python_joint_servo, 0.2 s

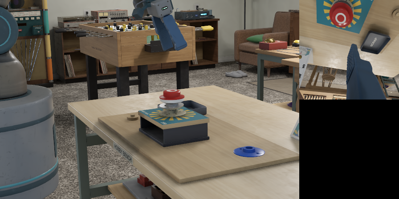R joints 0 13 121 10 28 -8, 535 18 288, 31 8 -95, -1 100 8, 90. Torso joints 243. Camera -70 -1352 460, 36 91 -22, 93 -37 -4
arm.servo_j([0.005, 0.224, 2.114, 0.171, 0.493, -0.142])
arm.gripper.move(0.090)
torso.move(0.243)

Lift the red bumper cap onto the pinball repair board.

arm.servo_j([0.003, 0.222, 2.111, 0.168, 0.498, -0.138])
torso.move(0.233)
